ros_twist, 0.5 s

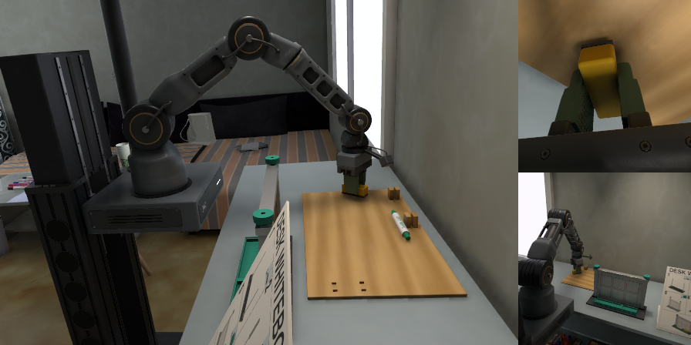R 566 107 40, 0 0 -100, -59 -81 0, 25. Base. Camera 444 -902 446, -13 94 -33, 99 11 -9

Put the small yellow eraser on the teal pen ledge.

twist: {linear: {x: -0.118, y: -0.059, z: 0.128}, angular: {x: -0.01, y: 0.00, z: -0.20}}
gripper: {position: 0.021}
cmd_vel: {linear: {x: 0.000, y: 0.000}, angular: {z: 0.000}}
